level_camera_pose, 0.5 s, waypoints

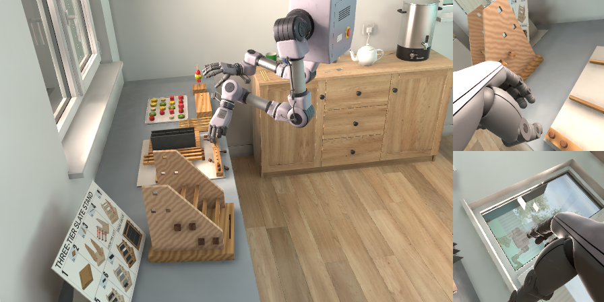R -123 799 2127, -85 51 -12, -38 -75 -53, 96, tips 15 -12 123, 26 105 124, 5 106 125, -16 106 122, -40 102 103. L -100 889 1661, -13 99 6, 43 0 90, 32, tips 15 -23 124, 23 -70 125, 5 -71 125, -11 -40 66, -27 -38 59. Base. Camera 1083, -3 50 87, 100 6 0
R469700782415551488462425447096t500500500i500500500m500500500r500500500l500500500 L475722665487599506543500590032t500500500i500500500m500500500r500500500l500500500 B500500500

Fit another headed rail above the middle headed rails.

R469700782415551488462425446096 L460735682486599501512500599020t500494500i499507500m500505500
